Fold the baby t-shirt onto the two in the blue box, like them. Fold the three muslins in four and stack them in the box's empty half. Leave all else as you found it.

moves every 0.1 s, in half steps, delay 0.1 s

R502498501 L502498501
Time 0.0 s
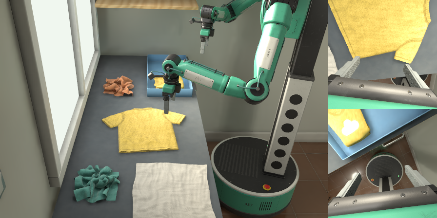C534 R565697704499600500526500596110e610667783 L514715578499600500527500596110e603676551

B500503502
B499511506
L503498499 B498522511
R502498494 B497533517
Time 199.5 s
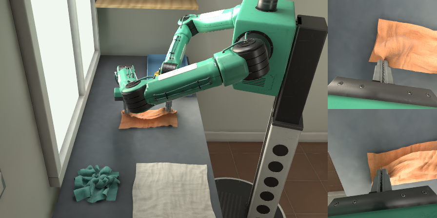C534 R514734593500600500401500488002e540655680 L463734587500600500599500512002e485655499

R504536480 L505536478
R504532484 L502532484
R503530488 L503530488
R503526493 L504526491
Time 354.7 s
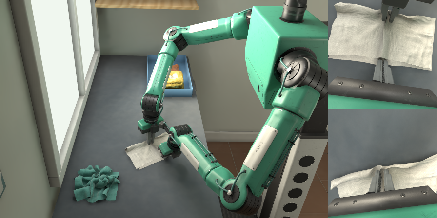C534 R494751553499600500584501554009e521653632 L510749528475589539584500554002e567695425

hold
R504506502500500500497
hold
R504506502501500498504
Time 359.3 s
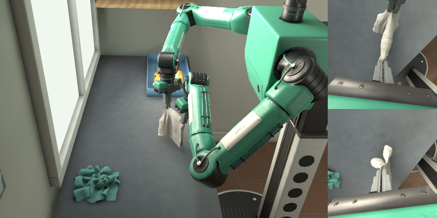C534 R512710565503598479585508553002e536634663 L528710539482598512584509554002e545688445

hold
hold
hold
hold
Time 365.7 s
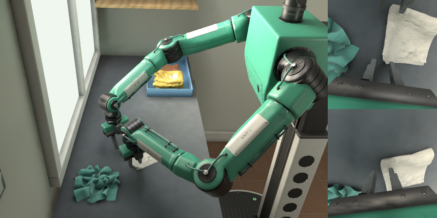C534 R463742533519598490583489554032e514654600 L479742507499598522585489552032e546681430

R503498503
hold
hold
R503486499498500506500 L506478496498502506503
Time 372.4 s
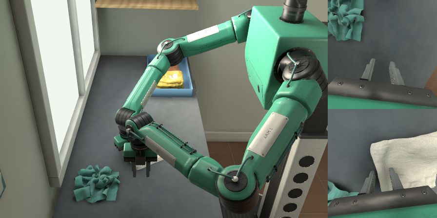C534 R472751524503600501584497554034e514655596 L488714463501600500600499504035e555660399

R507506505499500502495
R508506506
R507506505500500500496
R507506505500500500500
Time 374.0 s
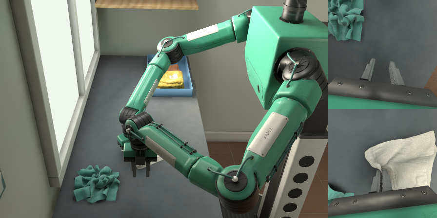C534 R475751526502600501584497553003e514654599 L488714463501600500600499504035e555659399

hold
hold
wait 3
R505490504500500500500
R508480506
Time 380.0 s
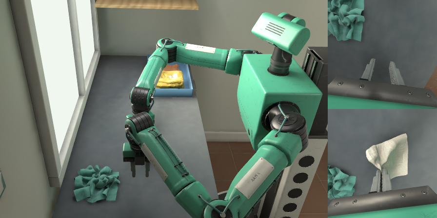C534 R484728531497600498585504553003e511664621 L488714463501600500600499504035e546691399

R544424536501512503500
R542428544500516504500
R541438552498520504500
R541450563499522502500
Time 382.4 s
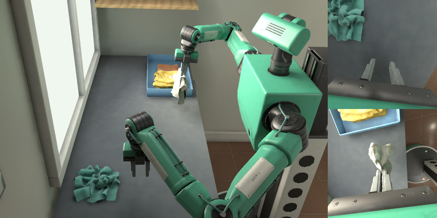C534 R532700629489599499599511504003e599666695 L488714464501600500600499504035e546691399

R542498580501500503500e599538496
R542500580500502504500e598538489
R542500580500502504500e593538485
R543500579501500507500e594534478
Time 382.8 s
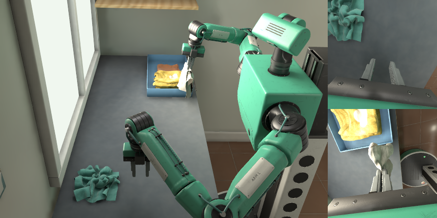C534 R541700647487599498599513503003e622674694 L488714464501600500600499504035e546691399

R543504579501500509500e594532472
R542502576501500509500e593512469
R537502563501500507500
R525500543502500505500
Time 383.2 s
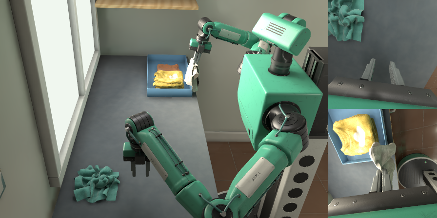C534 R550701664481598498598519504003e643680688 L488714464501600500600499504035e546691399

R512500522
hold
hold
hold
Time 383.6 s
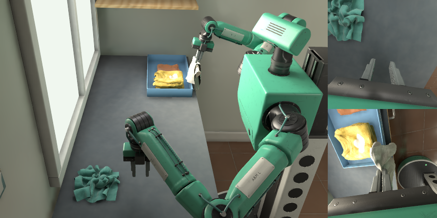C534 R552702669479598499598521504003e649681685 L488714464501600500600499504035e546691399

hold
hold
R502498496
hold
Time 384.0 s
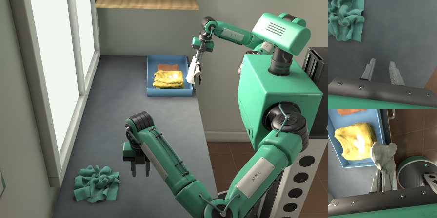C534 R552702669480598499598520504003e649681685 L488714464501600500600499504035e546691399

R502498496
hold
hold
hold
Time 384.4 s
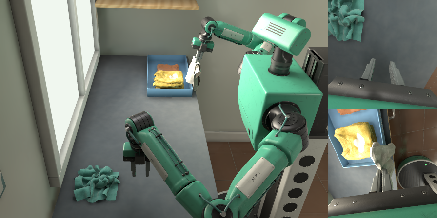C534 R552702668480598499598520504003e649681685 L488714464501600500600499504035e546691399

hold
hold
hold
hold
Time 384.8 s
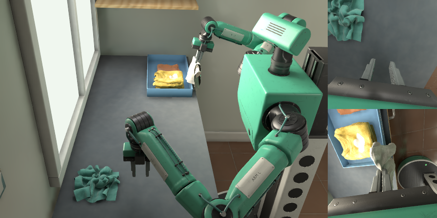C534 R552702668480598499598520504003e649681685 L488714464501600500600499504035e546691399

hold
hold
hold
hold
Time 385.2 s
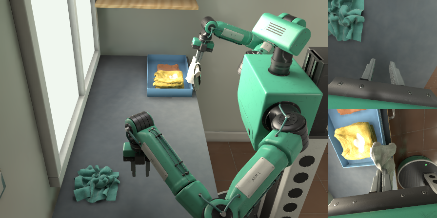C534 R552702668480598499598520504003e649681685 L488714464501600500600499504035e546691399

hold
hold
hold
hold
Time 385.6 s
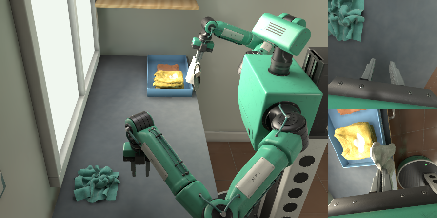C534 R552702668480598499598520504003e649681685 L488714464501600500600499504035e546691399

hold
hold
hold
hold
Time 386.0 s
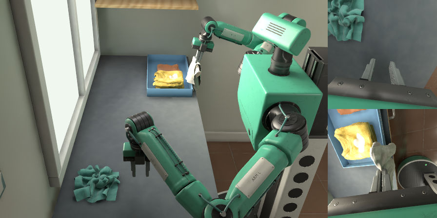C534 R552702668480598499598520504003e649681685 L488714464501600500600499504035e546691399

hold
R508500516500500504500
R513502536499500508500
R518504551500500511500e535524478
R520504562501502513500e534528475
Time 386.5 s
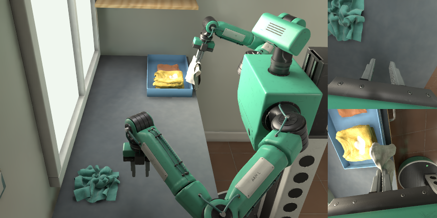C534 R553702672477597498597523504003e653683683 L488714464501600500600499504035e546691399

R519506569500500515500e535526473
R517506568501500513500e529520477
R515508567501500513500e518516482
R513508568499500513500e517516485
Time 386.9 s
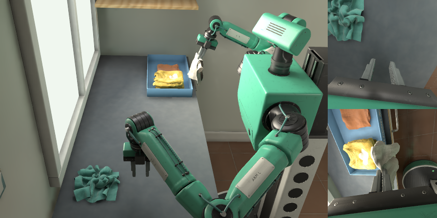C534 R557704686467594498594533504003e660688678 L488714464501600500600499504035e546691399

R510508569499500513500e511514489
R508508570502502512500e503516493
R506508570502502512500e500516496
R504510569501500513500e496514498
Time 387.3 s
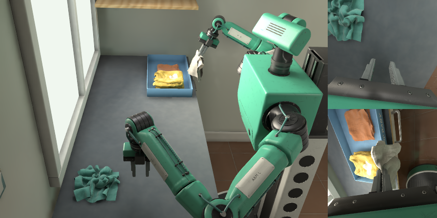C534 R558706702459591498591541503003e663692675 L488714464501600500600499504035e546691399

R504512569499500513500e493514501
R504510569500500511500e487510505
R504510569e483502510
R504510569e479494515
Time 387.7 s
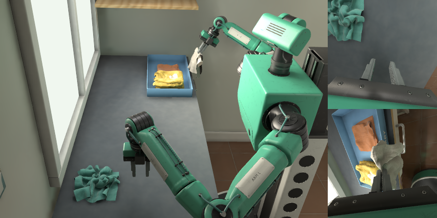C534 R559709717451587497587549503003e661695675 L488714464501600500600499504035e546691399

R502512568e474488520
R501514565502502494500e468484524
R496526557502502486500e462476528
R489542543503500477500e456468532
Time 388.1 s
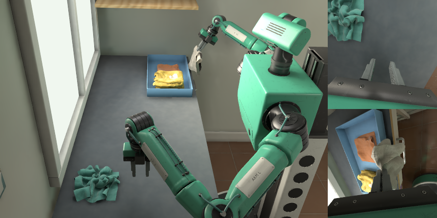C534 R559712733452588497587548503003e656693679 L488714464501600500600499504035e546691399

R478552521503500473500e455466531
R468554504502500470500e448468530
R460550496502500470500e442468530
R456546497503500473500
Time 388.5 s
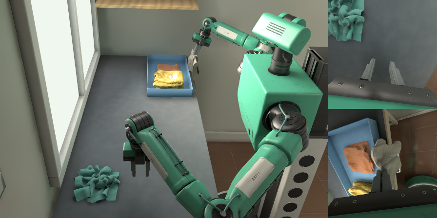C534 R554723739469595498595531504003e646686686 L488714464501600500600499504035e546691399

R451538497503500477500
R445530497501500481500
R439524496500500485500
R437520495501500487500
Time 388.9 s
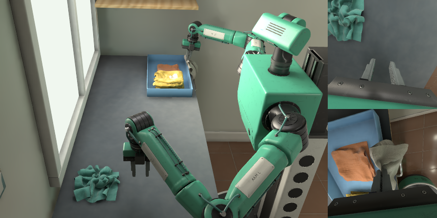C534 R543732738487599499599513504003e631679692 L488714464501600500600499504035e546691399

R435516495503500488500
R437514495502500490500
R450510496501500492500
R465506496500500494500
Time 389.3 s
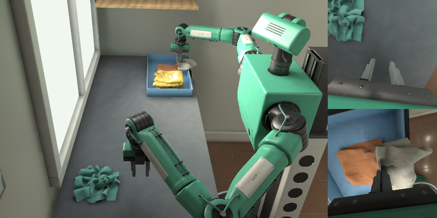C534 R528737738497600500600504504003e613672695 L488714464501600500600499504035e546691399

R482500497
hold
hold
hold
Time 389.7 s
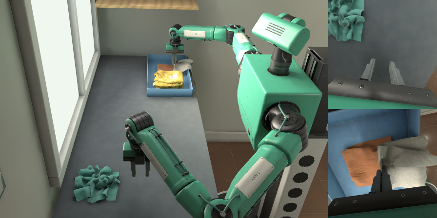C534 R523738737500600500600500504003e606671695 L488714464501600500600499504035e546691399

hold
hold
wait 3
R492498499501500498500
R481500499500500494500
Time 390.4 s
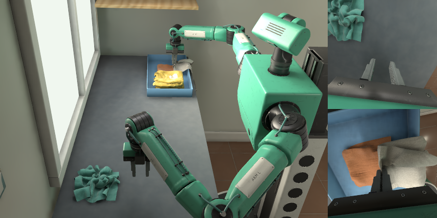C534 R523738737499600500600501504003e607671695 L488714464501600500600499504035e546691399

R468504498501500492500
R462506497502500490500
R462506497500500489500
R464506498501500487500
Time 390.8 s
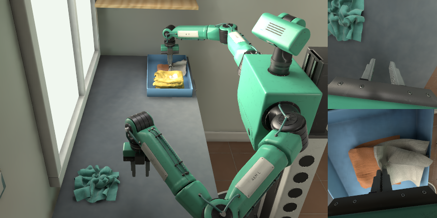C534 R516740737506600500600494504003e596668695 L488714464501600500600499504035e546691399

R464508498501500487500e418486483 Le500500500
R462508497501500487500
R464508498502500486500
R467510497502500486500
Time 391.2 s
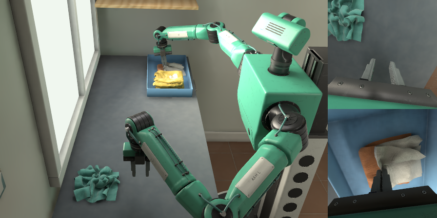C534 R507742737516599500599484504003e579666691 L488714464500600500600500504035e546691399

R473508497503500488500
R482504497501500492500
R493500497
R499498497
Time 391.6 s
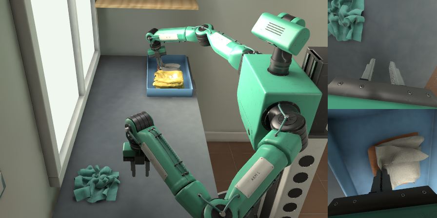C534 R502745737524597501597476504002e564668685 L488714464501600500600499504035e546691399

hold
hold
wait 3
R503494497
hold
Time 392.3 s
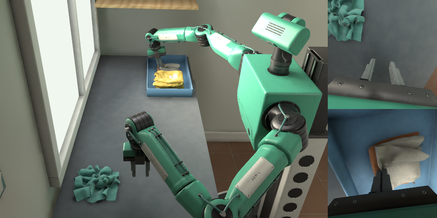C534 R502745737524597501597476504002e563668685 L488714464501600500600499504035e546691399

hold
hold
R496496498500500500511
R493494497502500501525
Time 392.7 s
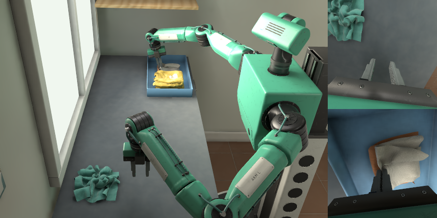C534 R502744737524597501597476504002e564668685 L488714464501600500600499504035e546691399

R486492496501500503500
R486490498501500509508
R486484496501500513500
R492478499499500517500
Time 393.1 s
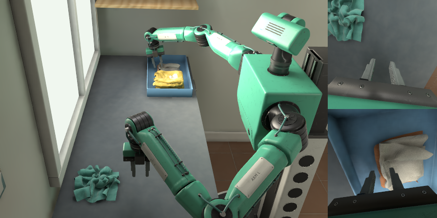C534 R498743737520598501598480504036e562668684 L488714464501600500600499504035e546691399

R499468497499500523500
R508458497498500525494
R523456497499500528500
R536462496499500528491
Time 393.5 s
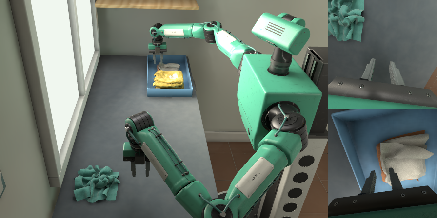C534 R498736736503600500600497504030e574665690 L488714464501600500600499504035e546691399

R548472494498500521500
R546484493499500513500
R528492494
hold
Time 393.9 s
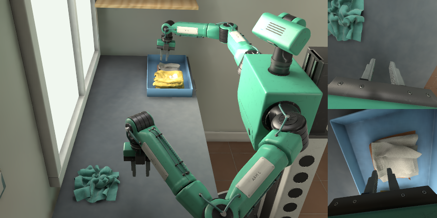C534 R507731736490599500599510504024e596668694 L488714464501600500600499504035e546691399

R503498497
hold
R505498498500500500520
R514502493503500499500
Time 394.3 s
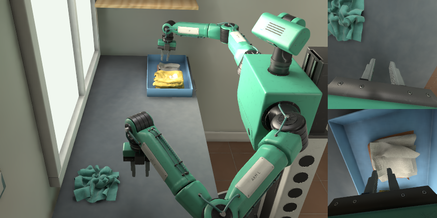C534 R508731736490599500599510504024e597668695 L488714464501600500600499504035e546691399

R525510487505500498500
R537522485506500496500
R542532483508502492500
R539540484508502490500
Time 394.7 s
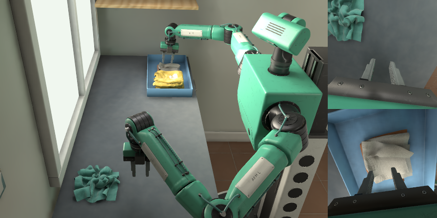C534 R514735733492600504600507504044e603669695 L488714464501600500600499504035e546691399

R531542487508500490500
R523536492508500492500
R516526498504500495500
R509514515
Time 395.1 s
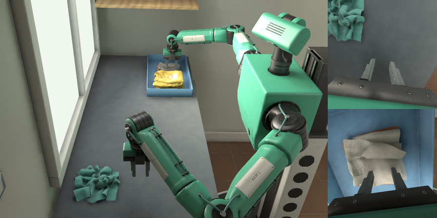C534 R519744731499599510600501504044e607670695 L488714464501600500600499504035e546691399

R504504528
R501498535
R499496539
R498496540503500499500
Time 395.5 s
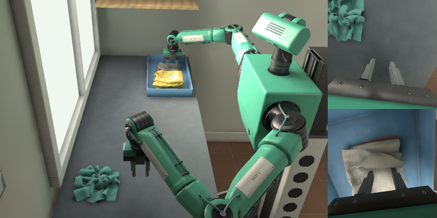C534 R520746738499600510600500504044e604670695 L488714464501600500600499504035e546691399

R501498539504500500500
R501498539506500500500
R501498539506500500500
R499498539506500500500
